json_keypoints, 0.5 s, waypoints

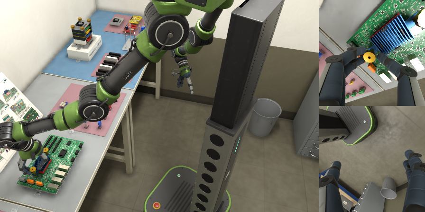R 293 -377 800, -26 18 -95, 83 -46 -31, 126, tips 0 -75 146, 12 74 147, -12 74 147. L 479 584 939, 7 16 -99, -44 -88 -17, 23, tips 0 20 145, 12 -20 147, -12 -20 146. Base. Camera -332 883 2000, 39 -60 -70, -83 -56 2
{"right": {"points": [324.0, -399.3, 913.5, 232.6, -343.6, 822.4, 353.8, -411.3, 776.7], "thumb": [0.0, -74.9, 145.6], "index": [11.5, 73.7, 146.7], "middle": [-11.5, 73.7, 146.7]}, "left": {"points": [471.0, 565.2, 1057.5, 469.7, 565.0, 935.7, 488.2, 602.6, 942.8], "thumb": [0.0, 19.6, 145.3], "index": [11.5, -19.8, 146.6], "middle": [-11.5, -20.2, 146.3]}, "base": [0.0, 0.0, 0.000]}

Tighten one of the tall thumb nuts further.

{"right": {"points": [323.5, -400.1, 913.4, 232.2, -344.3, 822.5, 353.3, -412.0, 776.7], "index": [11.5, 73.6, 146.8], "middle": [-11.5, 73.6, 146.7]}, "left": {"points": [459.9, 572.6, 1057.5, 464.3, 576.7, 936.8, 488.0, 592.1, 941.6], "thumb": [0.0, 9.7, 142.6], "index": [11.5, -14.4, 144.6], "middle": [-11.5, -13.0, 144.6]}, "base": [-0.2, 0.0, 0.000]}
